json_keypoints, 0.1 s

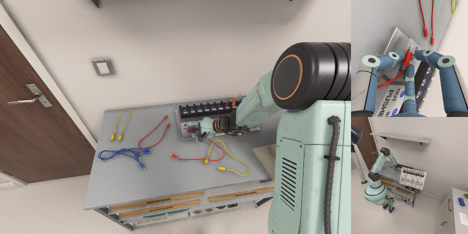R 509 73 920, 45 60 -66, 81 4 59, 22, tips 0 -19 147, 17 10 147, -16 10 146. Base. Camera 51 202 1523, 67 -7 -74, -10 -99 0
{"arm": {"points": [454.9, 1.5, 1000.2, 492.3, 72.0, 908.3, 525.9, 73.7, 932.7], "thumb": [0.0, -18.7, 146.6], "index": [16.8, 9.6, 146.6], "middle": [-15.6, 9.8, 146.4]}, "base": [0.0, 0.0, 0.000]}

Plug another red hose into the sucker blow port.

{"arm": {"points": [455.8, -20.5, 975.0, 492.4, 70.9, 903.3, 522.1, 72.7, 933.3], "thumb": [0.0, -19.3, 146.8], "index": [16.5, 9.5, 146.5], "middle": [-17.3, 9.8, 146.7]}, "base": [0.0, 0.1, 0.000]}
